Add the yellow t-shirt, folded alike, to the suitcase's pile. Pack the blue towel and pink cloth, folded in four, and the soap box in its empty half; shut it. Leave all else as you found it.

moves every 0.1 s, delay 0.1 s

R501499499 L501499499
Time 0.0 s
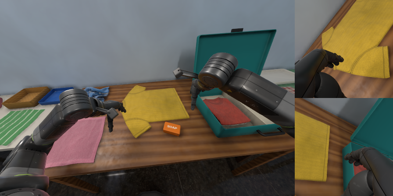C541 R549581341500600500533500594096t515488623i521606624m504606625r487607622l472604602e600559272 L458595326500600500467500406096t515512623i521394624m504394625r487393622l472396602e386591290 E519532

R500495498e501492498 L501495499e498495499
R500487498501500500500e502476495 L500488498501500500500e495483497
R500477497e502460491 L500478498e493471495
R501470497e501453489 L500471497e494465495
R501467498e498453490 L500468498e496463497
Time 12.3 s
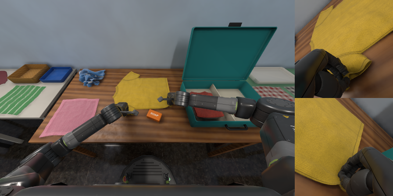C551 R537644353500600500501500600000t514549620i519555625m504553623r488552622l473554609e606574293 L463644333500600500499500400000t518454620i522440625m505446623r488447622l472445609e398613267 E500548

Rt505519490m501495498l500499500 Lt501479489i498520492
Ri501482492l500499500 Lt502478489r500502500
Rt505520490r500499500l500499500 Li500521492m500506498l501501500
Rl500499500
hold
Rm500495498 Lt501477488i497521491r500501500l500501500
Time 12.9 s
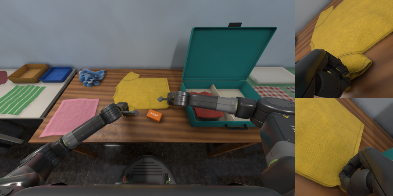C551 R537644353500600500501500600000t513549620i517555625m505553624r488550622l472552609e606574293 L463644333500600501499501400000t518454621i523441626m504449623r488449622l473447609e398613267 E500548

Rt506520489 Lm501505498
R501499500i502481492r500499500l500499500 L500499500i497522491l500501500e499497504
R501497500 L500494502499500501500t502477488r500501500l500501500
R500493500499500500500t504520489m500494497 L500488505
R500488501t503514492i494492496r500499500l500499500 L500481507499500500500t500477488l500501500
R500486502499500500500 L500478509498500500500r500501500
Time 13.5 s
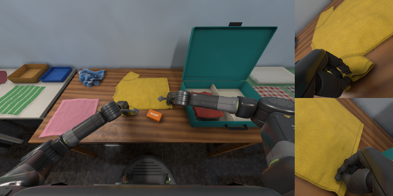C552 R537642353500600499501501600000t515558616i523545622m504551623r488549622l472551609e606573293 L463640334500600499499499400000t519453621i527442626m505449624r488450622l472448609e398611270 E500548

R501487502498500500500i497492496 L500477511498500500500m500506497
R501487503497500500500i500490495 L500477513497500500500t501477487l500501500
R501488504497500500500t505510494r500502500l500502500 L500478515497500500500
R500489504497500500500t503503499i499495497m501496499 L500479518497500500500
R500489506497500500500t503495504i502499499m501498500 L500480520496500500500
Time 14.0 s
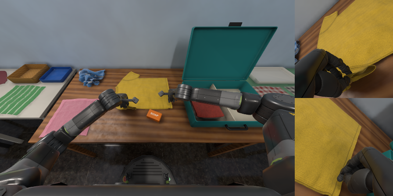C552 R538636354500600494501506600000t513558616i521545621m503552624r488550622l472552609e606570294 L463629342500600494499494400000t518452621i527442626m504449624r488451622l472450609e401608279 E500548

R501490507496500500500t502488507i502504500m501501500 L500481521496500500500
R501491508495500500500t500483508i502506502m501502501 L500481522495500500500
R501492509494500500500 L500484523495500500500
R500493510494500500500t499483506 L500486523495500500500
R500495509495500500500t498484505i501504502 L500489522496500500500
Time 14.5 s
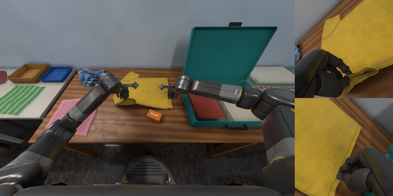C552 R538633359500599485501515599000t514558618i523548622m503553625r488551622l472553609e603567297 L464621353499599485499485401000t518452621i527442626m504449624r488451622l472450609e407602289 E500548

R500496508495500500500i502504502m500501500 L499491521496500500500
R500497506t497484505i502504503 L500494514
Ri502504503
Rt496485505i502504503
Rm500502501
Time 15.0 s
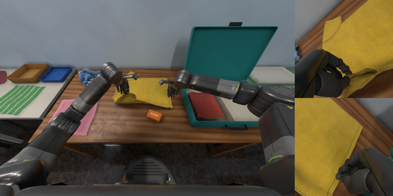C552 R538632361500598482501518598000t514555617i524548624m503552624r488551622l472553609e601566299 L464620358499598482499482402000t518452621i527442626m504449624r488451622l472450609e410599293 E500548

Ri502504502
hold
Rt495486504
Ri502504501
R499499498
R497499495501500500500t495485504i503506502m500504501r500502500l500502500
R495499492502500500500t494481505i503509503m499508502r500507500l500506500
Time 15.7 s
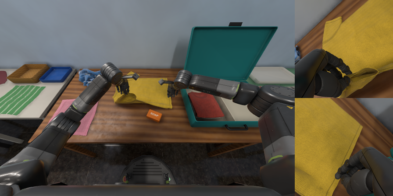C552 R538632360500598482501518598000t515552617i526550625m504550624r488551622l472553609e602566299 L464620358499598482499482402000t518452621i527442626m504449624r488451622l472450609e410600293 E500548

R494499489503500500500t494479505i501513503m499509502r500510500l501507500
R493499488503500500500t498489502i499507500m500506500r500507500l500507500
R492499486504500500500t501492501i498507499m501507500r500508500l500508500
R491500485504500500500t503498501i498503498m501503500r500503500l500505500
R491501485504500500500t503494501i498507498m500507500r500507500l500508500
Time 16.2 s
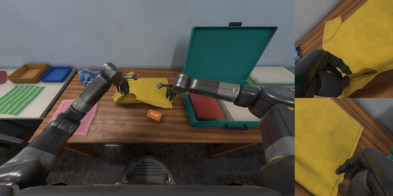C552 R535632355500599487501513599017t510530622i526562628m503562625r488563622l472564609e603567297 L464620358499598482499482402000t518452621i527442626m504449624r488451622l472450609e410600293 E500548

R491501486504500500500t502498501i499503499m500502500r500502500l500503500
R491502486504500500500t502494501i499507500m500507500r500507500l500507500
R492503487504500500500t501497501i498503500m500504500r500503500l500504500
R493503489504500500500t501495500i498505499m500506500r500506500l500506500
R493503490503500500500i498503499
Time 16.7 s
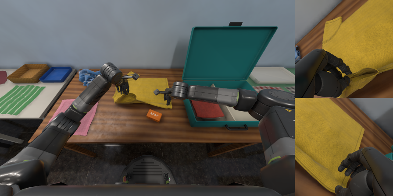C552 R531634350500600494501506600031t513524624i523570626m504570625r488570622l472572609e603570297 L464620358499598482499482402000t518452621i527442626m504449624r488451622l472450609e410600293 E500548

R494505492503500500500
R495508493t501499500
R496512495502500500500t501500501i499500500
R496514496502500500500
R497515496
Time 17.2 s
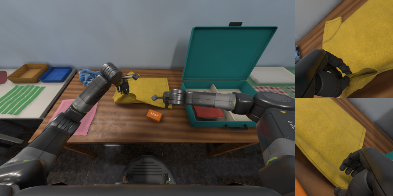C552 R528638347500600498501502600036t514521624i521572625m504572626r488573622l472575609e602573297 L464620358499598482499482402000t518452621i527442626m504449624r488451622l472450609e410600293 E500548

R498514497501500500500
R499512498501500500500
R500509499
R500504499
hold
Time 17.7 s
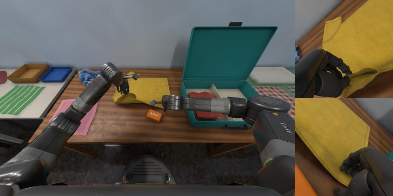C552 R527644346500600500501500600035t514522625i521572625m504572625r488573622l472575609e601576296 L464620358499598482499482402000t518452621i527442626m504449624r488451622l472450609e410599293 E500548

hold
R500501499i500501500m501501500
Rt501502500i501500500m501500500r500496500l500496500
R500501500t501507499i500498500m500499500r500494500l500494500
R500501501t500503499i500498500m500497500r500497500l500497500
R500501501t500503499i500499500m500499500r500497500l500497500
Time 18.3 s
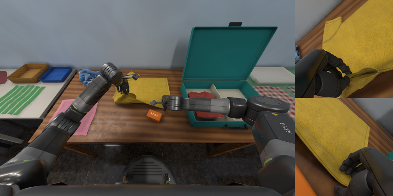C552 R527644347500600500501500600028t515526624i521569625m504570625r488568622l472570609e600576296 L464620358499598482499482402000t518452621i527442626m504449624r488451622l472450609e410600293 E500548

R500500501t500498500i500501500r500499500l500499500
R500500501i500500501m500500501r500498500l500498500
R500500502t500502500i500499500r500498500l500498500
R500500502t500502501m500498501r500498500
R500501502t500503500i500496500m500496500r500497500l501497500
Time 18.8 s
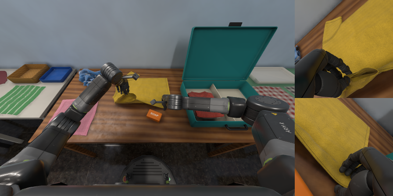C552 R527644348500600500501500600025t515527624i521567625m504567625r488565622l472567609e600576297 L464620358499598482499482402000t518452621i527442626m504449624r488451622l472450609e410600293 E500548

R500500502t500504500i500498500m500496500
R500500501t500505500i500498501m500496501r500496500l500496500
R500500501i500497500m500496500
R500500501t500504500m500496500r500496500l500496500
R500501502t500504500i500496500m500496500
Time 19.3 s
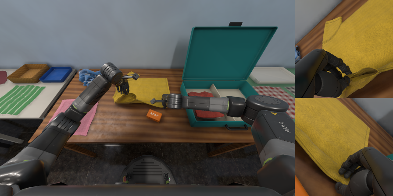C552 R527644349500600500501500600014t515532624i521562625m504561625r488561622l472562609e600576297 L464620358499598482499482402000t518452621i527442626m504449624r488451622l472450609e410600293 E500548

Rt500504500m500496500r500496500l500496500
R500500501t500504500i500497501
R500500501t499505500i500497501m500496501r500494500l500495500
R500501502t499505500i500496500m500496500r500494500l500495500
Rt500505500i500495500m500495500r500494500l500495500
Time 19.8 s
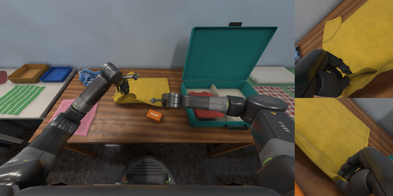C552 R527644351500600500501500600001t515539625i521555625m504554625r488552622l472555609e599576297 L464620358499598482499482402000t518452621i527442626m504449624r488451622l472450609e410600293 E500548

R500501500t500505500i500495500m500495500r500494500l500495500
Rt500507500i500495500m500495500l501495500
Rt500508499i500494499m500495500
Rt501507498i500496499m500498499
Rt501515496i499491497m500494498l500499500
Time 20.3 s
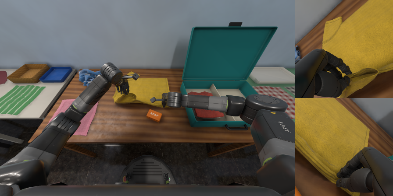C552 R527644351500600500501500600000t515539626i521552626m504551626r488547622l473550609e599576298 L464620358499598482499482402000t518452621i527442626m504449624r488451622l472450609e410600293 E500548

Rt501520494i499489496m500493498
Rt502521493m500493497
Rt502521493i499488496
hold
hold
hold
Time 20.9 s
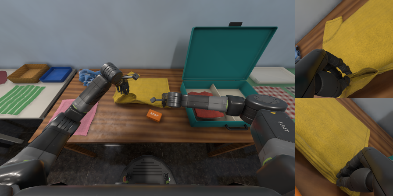C552 R527644351500600500501500600000t515540626i522551626m503549626r488547622l472549609e599576298 L464620358500598482499482402000t518452621i527442626m504449624r488451622l472450609e410600293 E500548

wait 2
R501498499
R501495500499500500500
R501491502498500500500
R500487504498500500500
R500486505497500500500
R501486506497500500500
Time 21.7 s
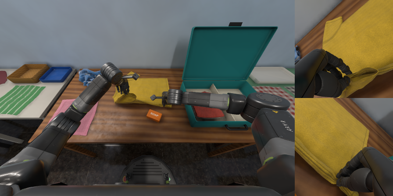C552 R527640352500600497501503600000t515540626i522551626m503549626r488547622l472549609e599573298 L464620358499598482499482402000t518452621i527442626m504449624r488451622l472450609e410599293 E500548

R501487507496500500500
R501488508496500500500
R500489509495500500500
R500491510495500500500
R500493509495500500500
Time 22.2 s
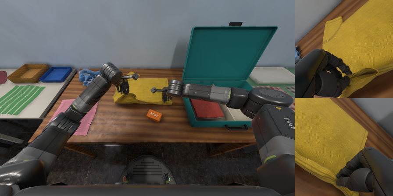C552 R528635357500599489501511599000t515540626i522551626m503549626r488547622l472549609e598569301 L464620358499598482499482402000t518452621i527442626m504449624r488451622l472450609e410600293 E500548

R500494509495500500500
R500495508496500500500
R500496506496500500500
R500497503
hold
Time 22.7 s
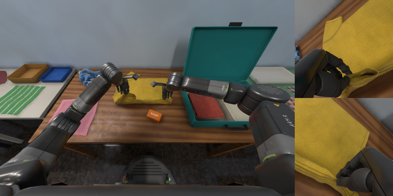C552 R528633359500598482501518598000t515540626i522551626m503549626r488547622l472549609e595568302 L464620358499598482499482402000t518452621i527442626m504449624r488451622l472450609e410600293 E500548

hold
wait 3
R500499501 L500499503499500500500
R500500503499500500500 L500499508498500500500
R500499504497500500500 L500499512497500500500
R500499505497500500500 L500500514496500500500
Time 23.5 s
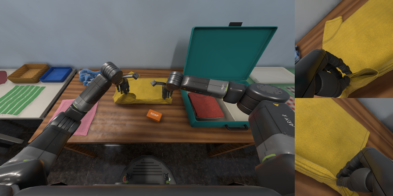C552 R528633361500598482501518598000t515540626i522551626m503549626r488547622l472549609e594568303 L464620360500598481499481402000t518452621i527442626m504449624r488451622l472450609e412598295 E500548

R500499506496500500500 L500501516496500500500
R500500507496500500500 L500501517496500500500
R500499507496500500500 L500502518496500500500
R500499508496500500500 L499503520495500500500
R500499508496500500500 L500505521495500500500
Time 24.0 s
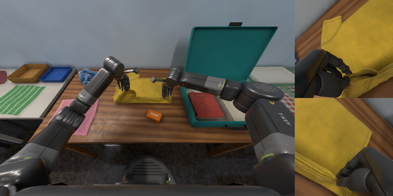C552 R528633364500597474501526597000t515540626i522551626m503549626r488547622l472549609e591567305 L464621369499596472499472404000t518452621i527442626m504449624r488451622l472450609e417594300 E500548

R500500509495500500500 L500505522496500500500
R501501509495500500500 L500506522496500500500
R500501509496500500500 L500507522496500500500
R500502509496500500500 L500509521496500500500
R500503508496500500500 L500511521497500500500
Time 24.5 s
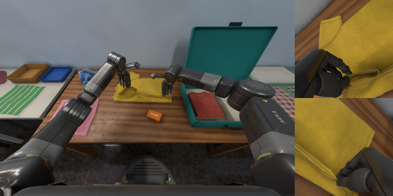C552 R528634368500594467501533594000t515540626i522551626m503549626r488547622l472549609e586567307 L464625379499593464499464407000t518452621i527442626m504449624r488451622l472450609e426588306 E500548

R500504508496500500500 L500513520497500500500
R501504507496500500500 L500515518498499500500
R500505507497500500500 L500515516498499500500
R501505506497500500500 L499515515498500500500
R500505506498500500500 L500513514
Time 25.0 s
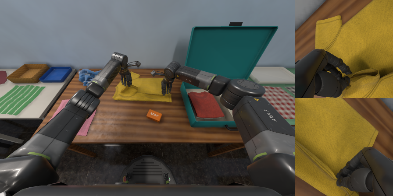C552 R528637372500592461501539592000t515540626i522551626m503549626r488547622l472549609e580569309 L464632388500592460499460408000t518452621i527442626m504449624r488451622l472450609e437580311 E500548

R500504505498500500500 L500512512499500500500
R499503504498500500500 L500509507
R500502503 L499505502e535466507
Le523477504
hold
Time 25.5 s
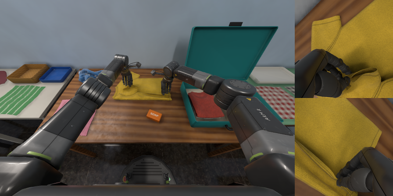C552 R529639374499591458501542591000t515540626i522551626m503549626r488547622l472549609e576570310 L464637392500591458499458409000t518452621i527442626m504449624r488451622l472450609e452566314 E500548

R500500499
hold
hold
hold
hold
R500499500502500500500t502521493 L500500500503500500500t501479489i493519492e480524499
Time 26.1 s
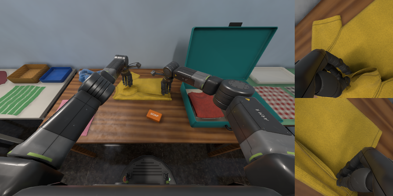C552 R529639374499591458501542591000t515540626i522551626m503549626r488547622l472549609e576570310 L464637393500591459499459409000t518452621i527442626m504449624r488451622l472450609e453565315 E500548

R500499500504500500500t502522493m501494498 L499502499505500500500t500483492i493517493m500504498e462543493
R500500501506500500500 L497503496507500501500t500486494i494516494m500503499e456547489
R498500501506500500500i498488495 L498503494507500500500t500489495i495516494e468532490
R499500502507500500500m502493497 L501502497508500500500t500490496i496515495e480520492
R501500501506500500500 L502502499507500500500t500491496m501502499r500501500
